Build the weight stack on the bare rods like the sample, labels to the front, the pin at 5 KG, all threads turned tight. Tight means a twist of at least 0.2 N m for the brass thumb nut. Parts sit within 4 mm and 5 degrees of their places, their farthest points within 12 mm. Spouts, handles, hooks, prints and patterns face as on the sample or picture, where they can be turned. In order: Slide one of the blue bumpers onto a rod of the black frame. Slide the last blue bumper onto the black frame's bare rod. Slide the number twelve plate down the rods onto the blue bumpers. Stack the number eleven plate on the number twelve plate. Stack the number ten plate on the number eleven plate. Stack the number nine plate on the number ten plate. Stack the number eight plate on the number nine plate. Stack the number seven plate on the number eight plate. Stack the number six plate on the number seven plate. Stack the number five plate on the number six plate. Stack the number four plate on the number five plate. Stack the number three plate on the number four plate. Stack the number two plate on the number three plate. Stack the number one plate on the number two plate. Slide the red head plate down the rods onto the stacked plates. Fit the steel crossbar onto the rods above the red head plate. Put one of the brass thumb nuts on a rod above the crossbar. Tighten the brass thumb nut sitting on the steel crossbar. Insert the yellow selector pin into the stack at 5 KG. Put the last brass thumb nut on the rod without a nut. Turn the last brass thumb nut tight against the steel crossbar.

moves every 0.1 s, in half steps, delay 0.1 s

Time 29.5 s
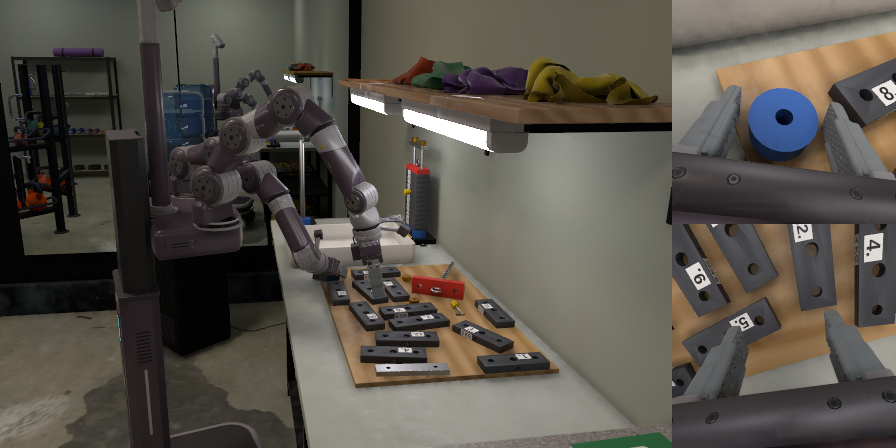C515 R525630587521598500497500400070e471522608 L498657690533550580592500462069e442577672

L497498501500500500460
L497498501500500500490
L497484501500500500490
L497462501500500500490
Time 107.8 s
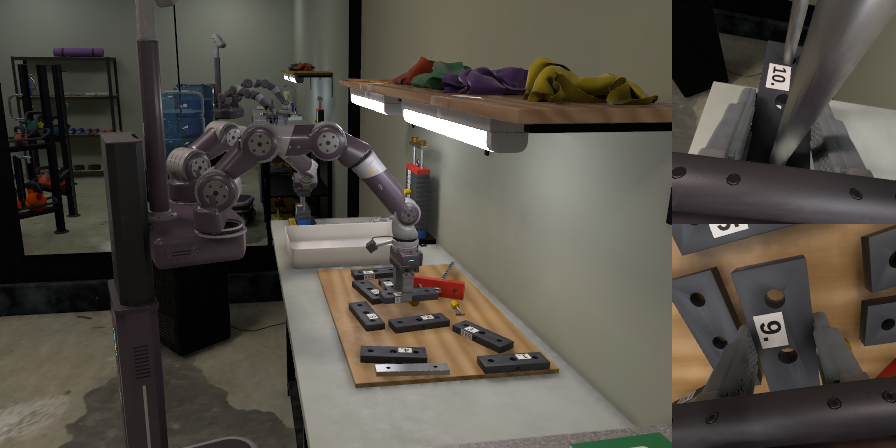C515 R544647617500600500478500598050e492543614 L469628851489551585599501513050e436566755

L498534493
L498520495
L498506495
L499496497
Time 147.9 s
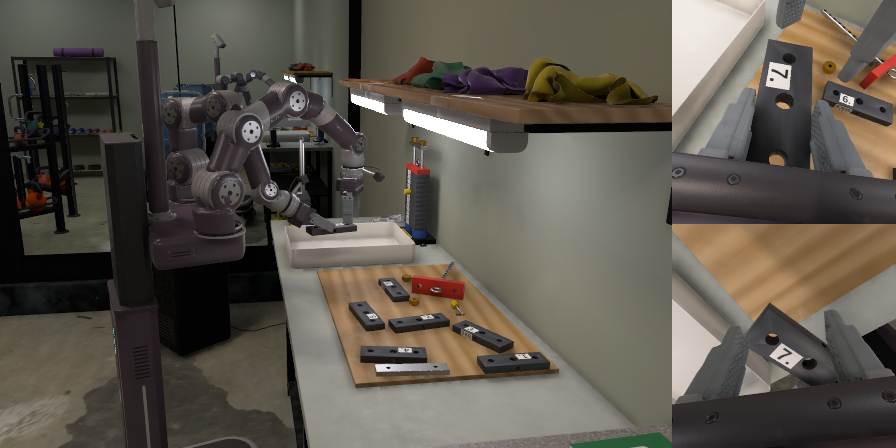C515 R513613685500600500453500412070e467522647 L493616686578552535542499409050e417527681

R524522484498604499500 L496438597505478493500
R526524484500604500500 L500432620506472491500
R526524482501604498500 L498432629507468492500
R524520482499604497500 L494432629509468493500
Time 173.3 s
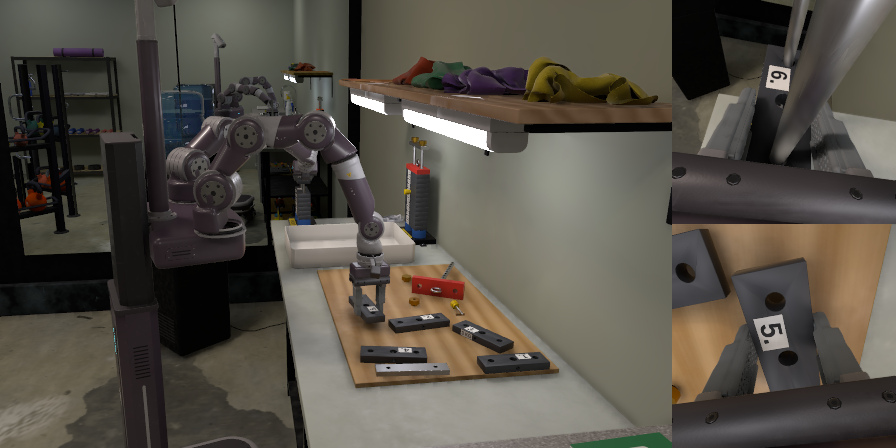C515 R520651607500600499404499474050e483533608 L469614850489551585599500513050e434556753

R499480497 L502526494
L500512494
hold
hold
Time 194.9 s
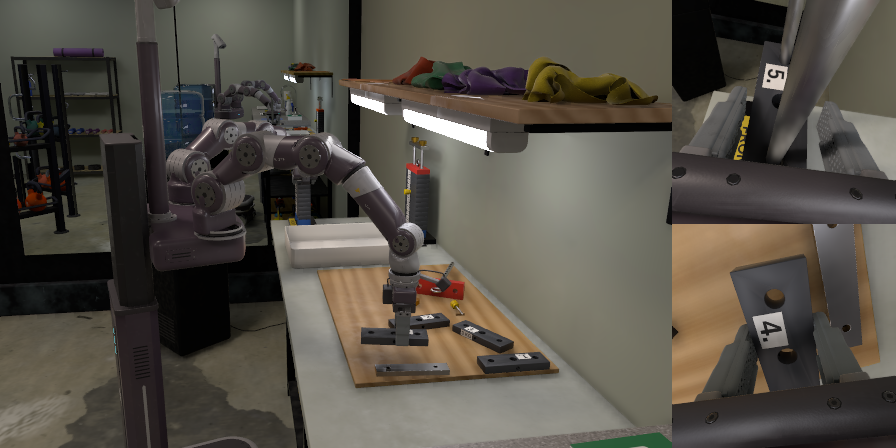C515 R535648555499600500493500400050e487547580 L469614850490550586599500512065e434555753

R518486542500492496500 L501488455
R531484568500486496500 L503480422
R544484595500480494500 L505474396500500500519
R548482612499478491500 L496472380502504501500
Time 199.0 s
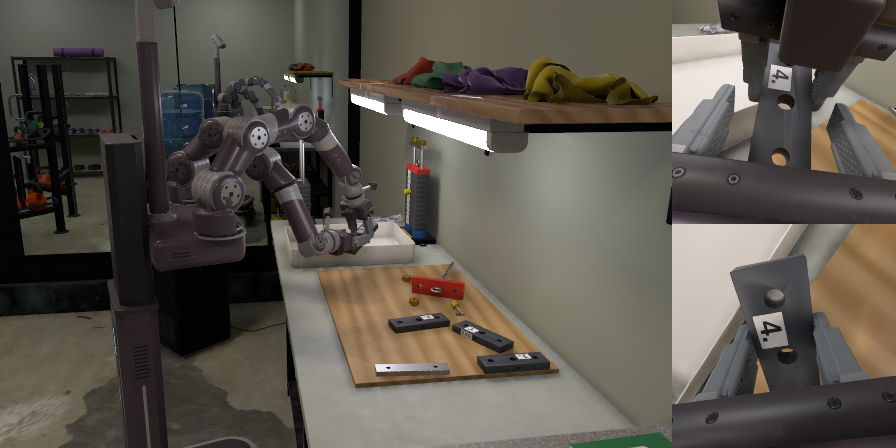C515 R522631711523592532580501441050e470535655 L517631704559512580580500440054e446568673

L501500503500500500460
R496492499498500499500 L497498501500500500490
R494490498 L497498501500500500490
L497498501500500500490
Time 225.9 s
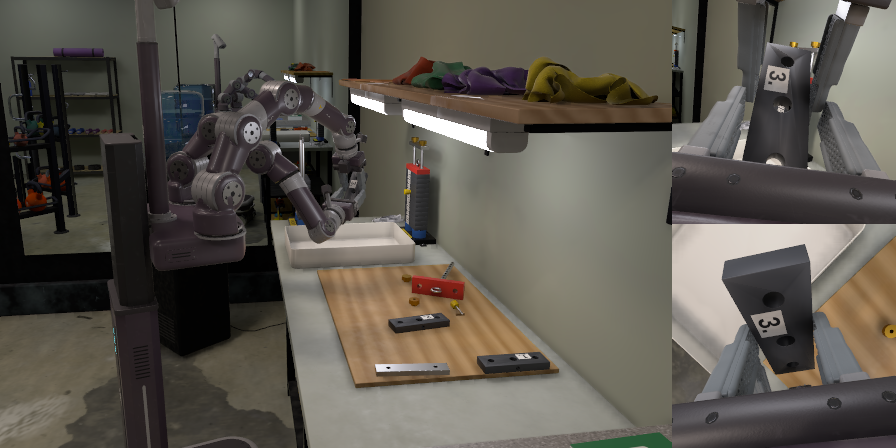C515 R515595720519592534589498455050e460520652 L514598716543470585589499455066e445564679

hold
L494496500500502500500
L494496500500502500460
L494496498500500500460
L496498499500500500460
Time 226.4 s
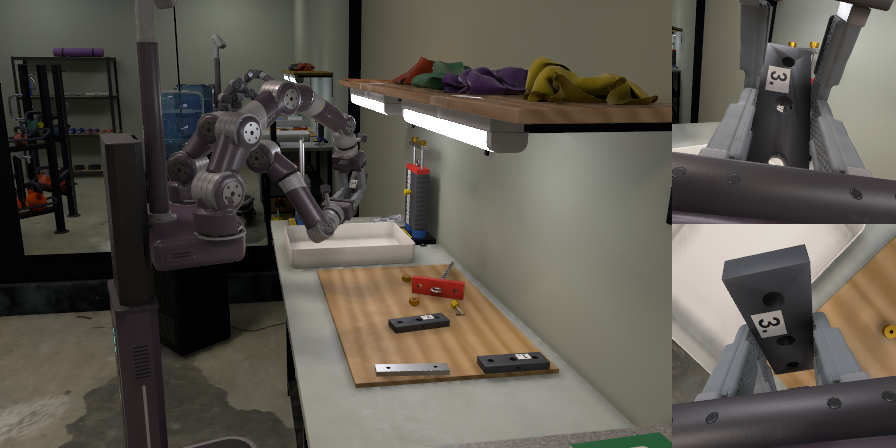C515 R515595720519592534589498455050e460520652 L513598716543471585589499454050e445563680

L496498499500500500490
L496498499500500500490
L496496500500500500490
hold
hold
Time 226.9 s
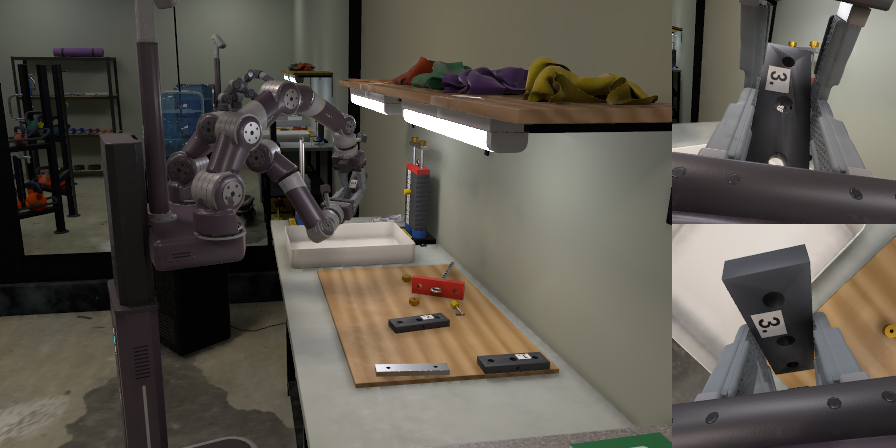C515 R515595720519592534589498454050e460520652 L513598716544471585589500454050e445563680

L496498499
hold
hold
R498498499501500498520
R498496499
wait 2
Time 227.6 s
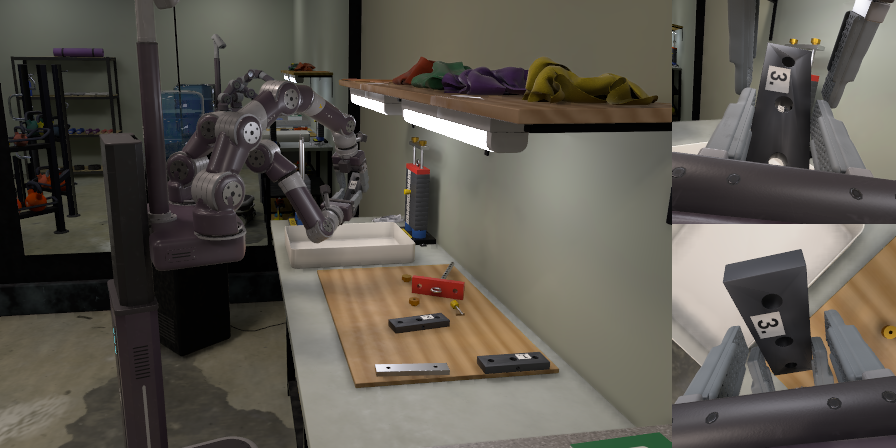C515 R516595720520592534589498454070e460520652 L513599716544472585589500454050e445563679

hold
hold
R496494499
R494474498
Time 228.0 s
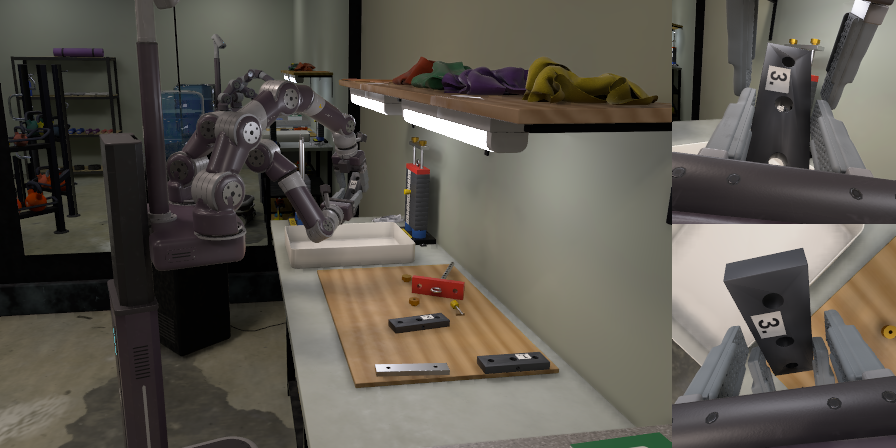C515 R515594720520592534589498454070e460520651 L513598716544472585589500454050e445563679

R495452491 L493492502503498499500
R500438472497504501500 L482492502500494500500
R510440448497508503500 L470492510499490502500
R527480416494514504500 L458482546495482507500
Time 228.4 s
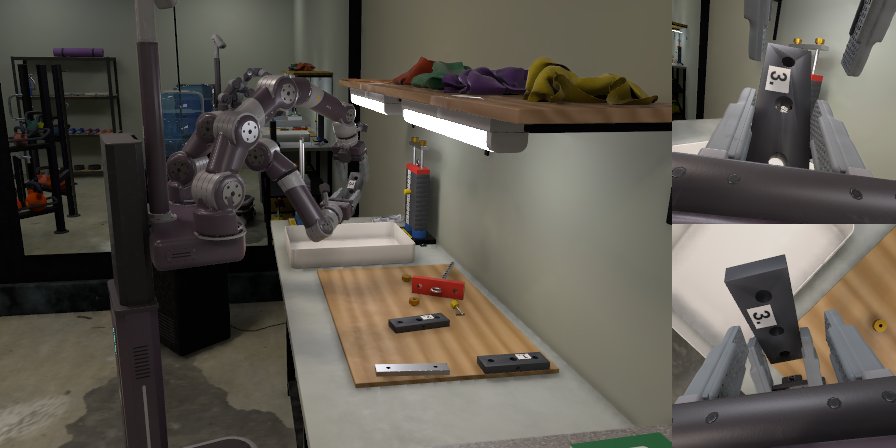C515 R516583714520592533588498452070e458515647 L510598717541474587591500458050e444561679

R540528393491520505500 L449470585490474509500
R545552387489522506500 L442464608485470511500
R545556382489524506500 L436460617482466512500
R541556381491524505500 L431458615482466512500
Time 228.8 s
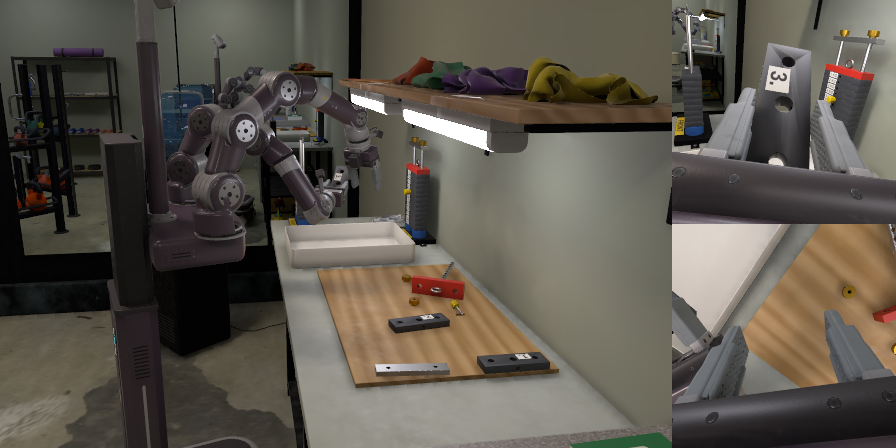C515 R527592692520595524579499439070e462514639 L499593738524489596597505477050e439548689

R538556377491522505500 L430458612480468512500
R536556377491522507500 L431458608477470510500
R538558377491524507500 L433458609475470509500
R537558379491524507500 L436456608474472507500
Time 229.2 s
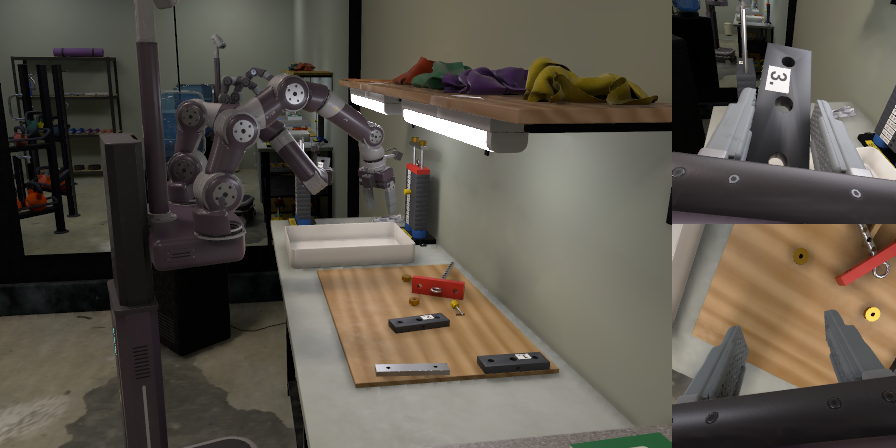C515 R536604666518597516568499427070e469517632 L484585761502509600599511497050e432535700

R535560378490524509500 L443452606473476504500
R533558380492524510500 L450446605471478502500
R531558379493524508500 L456440605473482498500
R532560377493526508500 L467434605476486495500
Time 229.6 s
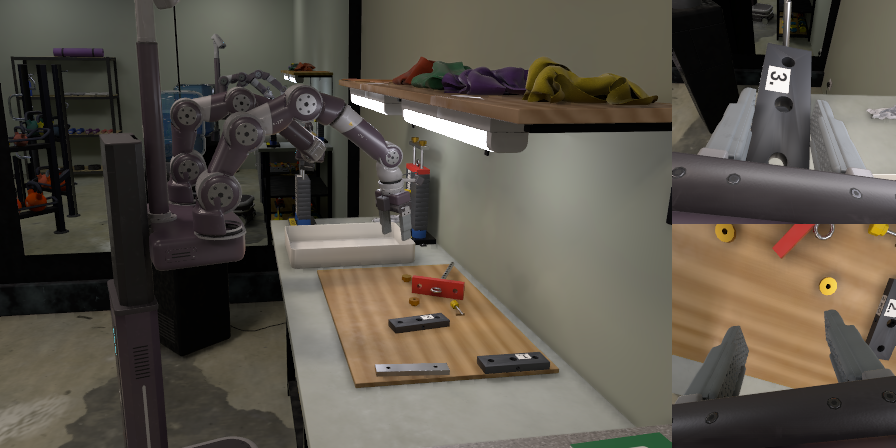C515 R544616642513599508555499416070e479524624 L473576784487532594599513510050e424524711

R532560377494526510500 L478428603480490492500
R531560379494526510500 L489422603483494489500
R530562381494524510500 L498418603487498489500
R529562384496524511500 L502416602494500489500
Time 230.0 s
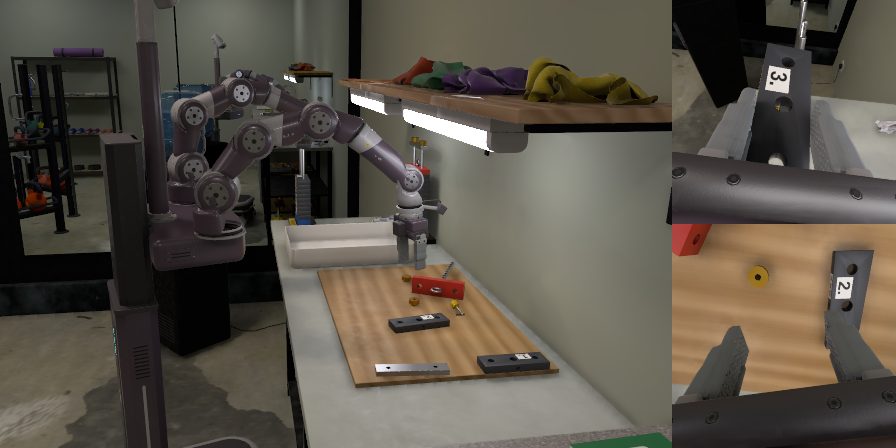C515 R552629617506600502538499408070e489535613 L471562807485548587599507513050e422519721

R525564394496524509500 L504416603496500488500
R516570422498518506500 L499434611500502489500
R507574455 L493456620503502493500
R501566481498504499500 L489478620
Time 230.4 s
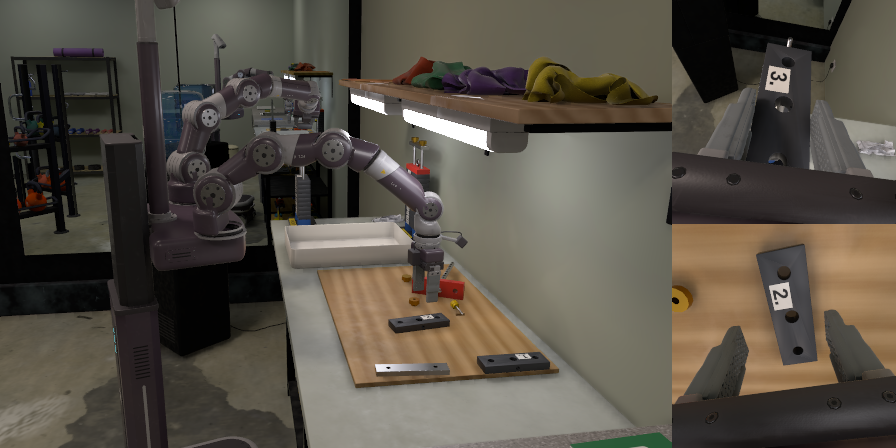C515 R556644600500600501527500404070e497550605 L471551830489552585599501513050e426522735

R500552496 L488490611
R498528499498500499500 L489496586
L491492555
R497500497 L495488524
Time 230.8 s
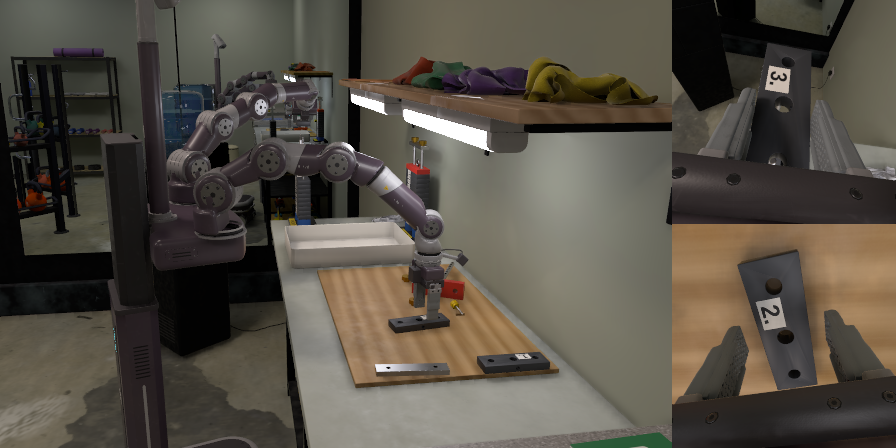C515 R556651600500600499526499403070e498555605 L469551850489552585599501512050e430534749

hold
hold
hold
hold
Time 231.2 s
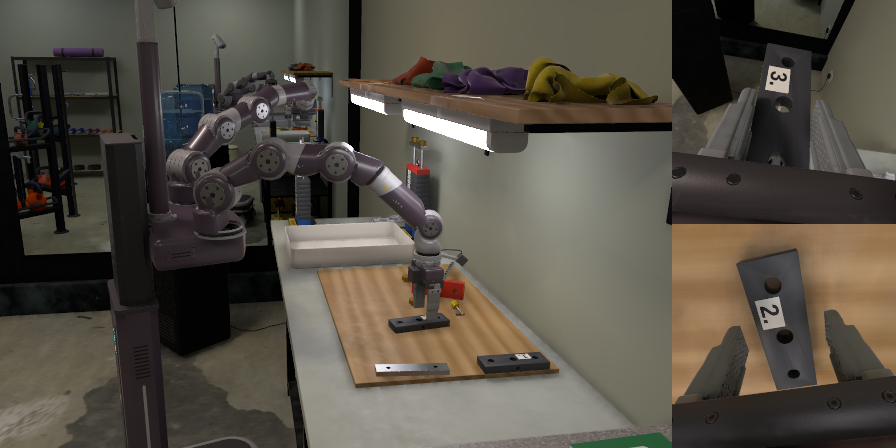C515 R556651600501600499526499403070e498555605 L468551851489551585599500512050e430535750

L497492497
L496490494
R497500497
hold
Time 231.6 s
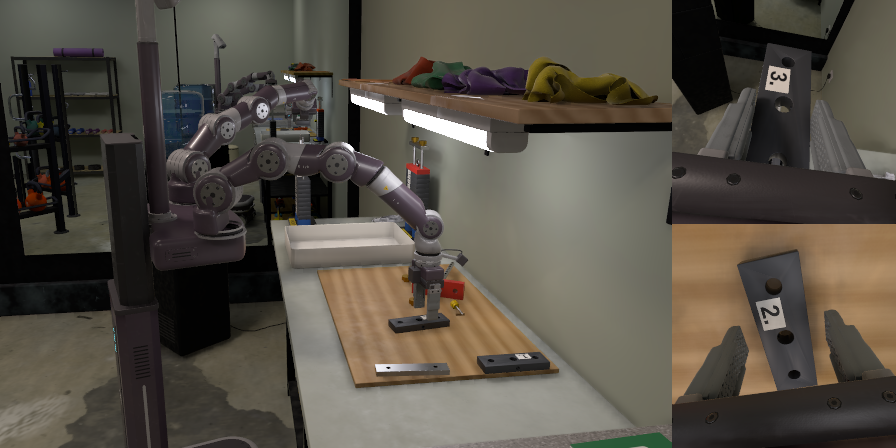C515 R556651600501600499526499403070e498555605 L468551851489551585599500512050e430535750

hold
R499498497
L498492495
R498504499 L498504495
R500514500502498501500 L496524494
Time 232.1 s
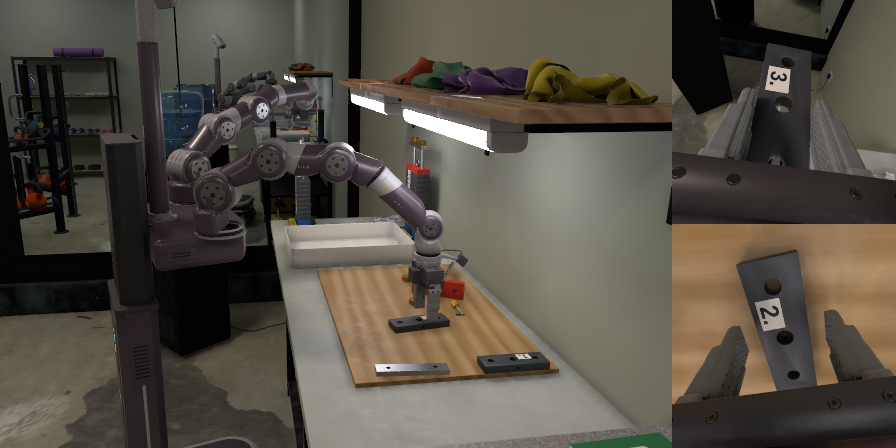C515 R556652600501600499526499403070e498556605 L468551851489551585599500512050e430535749

R500520500 L496544494503500499500
R498524499502498501500 L498550495503500499500
R498524499 L498548495
R498520499 L496542494
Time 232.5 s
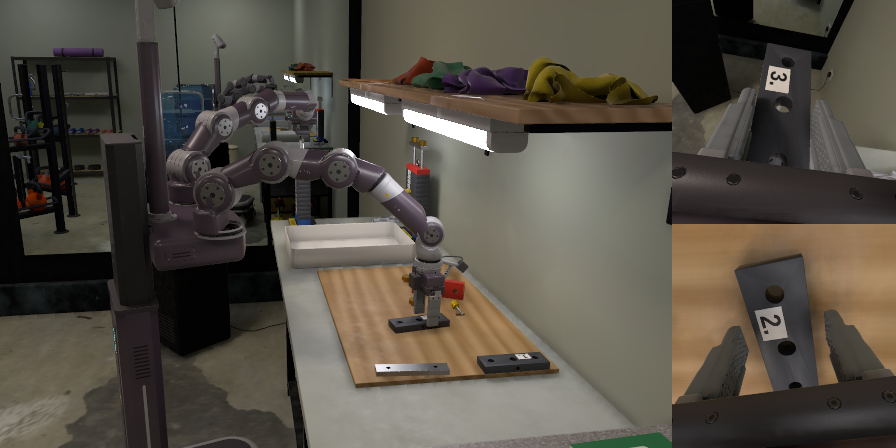C515 R557657600500600500527500404070e500560605 L468563851490550586599500512050e429536748

R499512497 L496528494
R497506497
hold
hold
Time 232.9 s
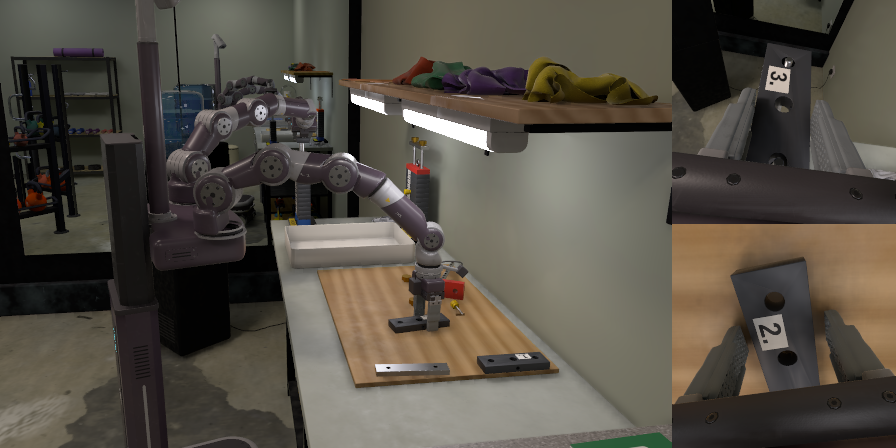C515 R557659600500600500528500404070e500562605 L468567851490551586599500512050e429537748

L498492495
R499498497500500500460 L498496495
R499498497500500500460 L498502495
R496498499500500500460 L500516494504500500500
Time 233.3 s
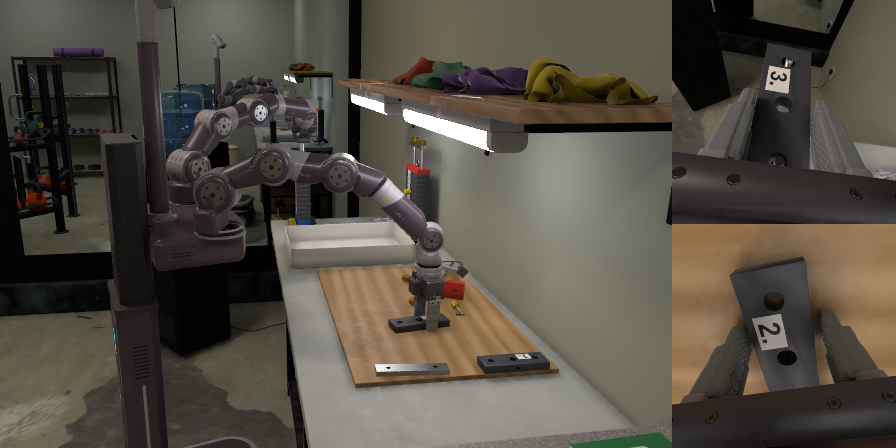C515 R557659600500600500528500404050e500562605 L468568851490551586599500512050e429537748

R497498497501500498490 L500534494
R496498499500500500490 L498558495
R496498499500500500490 L498582495
L500598496
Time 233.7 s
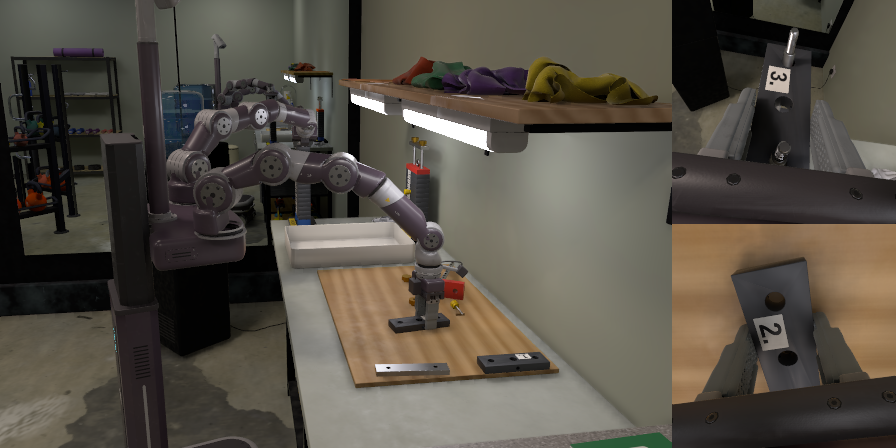C515 R557659600500600500527500404050e500562605 L469582851490550586599499512050e430542749

L500598496
R497486497 L500582494
R497462497 L500560494
R501440498 L502536494e505532504
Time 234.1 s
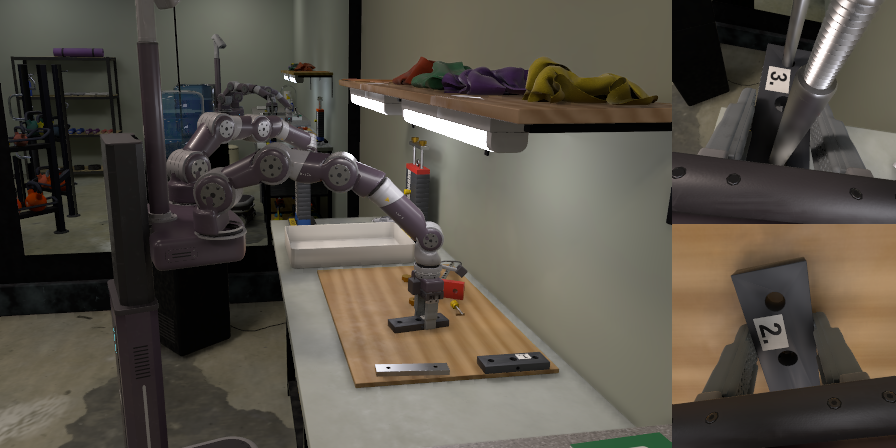C515 R556657600500600500528500404050e499560605 L469601850489550586599500513050e431552750

R501434498 L500524496
R498444499 L500514496
hold
R499486497
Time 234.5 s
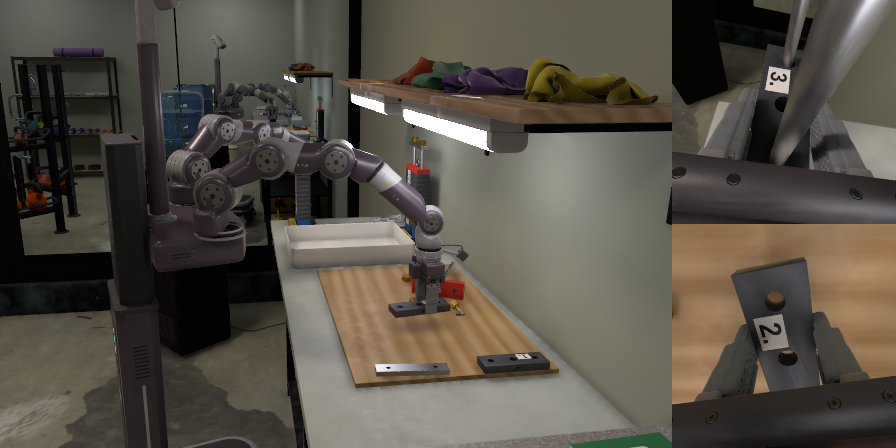C515 R557647600501600500527500404050e498553605 L469605850489549586599500513050e432555750

L501496496
hold
hold
L497494497502500501500
hold
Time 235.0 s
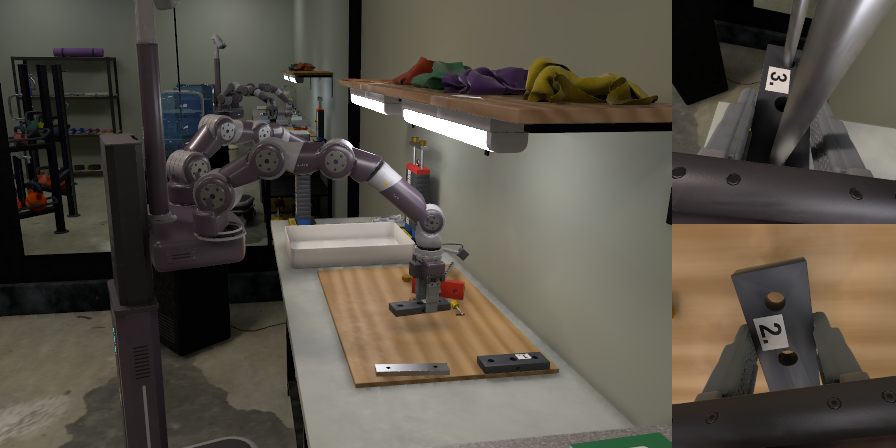C515 R557647600500600500527500404050e498553605 L469605850489549587599500513050e432555750

hold
hold
L497494497
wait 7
L499494497500500500515
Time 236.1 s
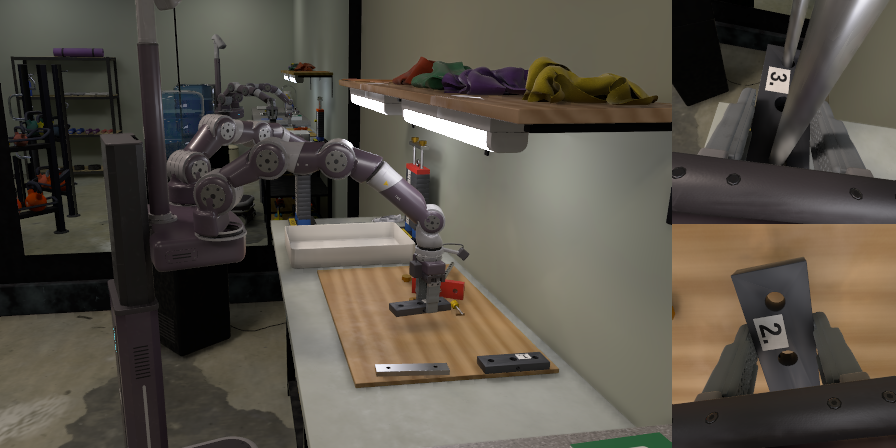C515 R557647600500600500527500404050e498553605 L469605850489549587599500513050e432555750

R496492500 L501498498496502499500
R497492501
L497502497
R497490503 L498496478
